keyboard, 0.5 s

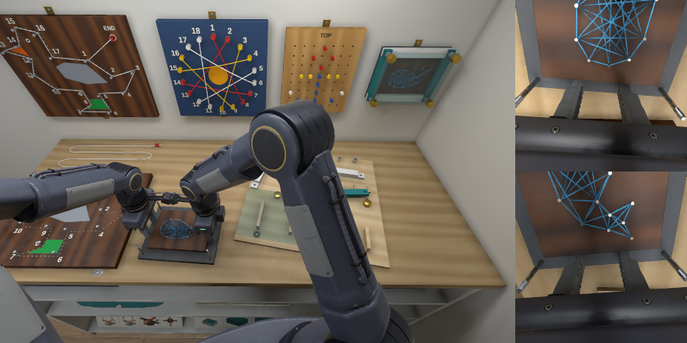R -133 671 378, 1 100 0, 7 0 100, 40. L -322 671 391, -1 100 0, -7 0 -100, 41. Base. Head -16 47. Camera 703, 0 73 68, 100 0 0

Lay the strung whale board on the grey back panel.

R> f4 x1 L> f4 x1
